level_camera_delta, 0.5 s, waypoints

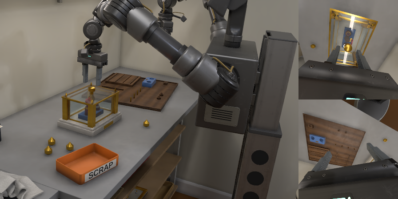R 93 340 1652, 0 100 0, 23 0 -97, 110. L -193 441 1342, -1 100 0, -90 -1 44, 50. Base. Camera 1423, 3 35 94, 100 -8 0

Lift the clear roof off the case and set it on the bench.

R500500500 L501527500500500500494 B500500500
